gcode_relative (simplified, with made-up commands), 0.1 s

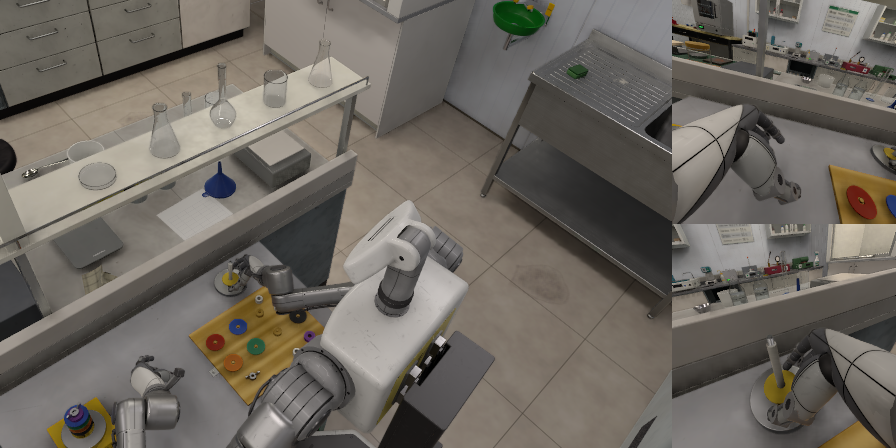R 642 -133 22, 47 46 -75, 70 -72 0, 41, tips 12 10 134, 16 86 135, 7 48 72, -11 45 64. L 520 232 99, 22 -68 -70, -95 -31 0, 45, tips 12 -9 134, 16 -93 136, 7 -47 81, -11 -43 72. Camera -155 612 1523, 35 -58 -74, -77 -63 13

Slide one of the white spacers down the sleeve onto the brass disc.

T1 G91 G1 X-5.3 Y-4.9 Z7.2 A0.0 B0.0 C0.0 S41.3
T2 G91 G1 X0.0 Y0.0 Z0.0 A0.0 B0.0 C0.0 S44.4
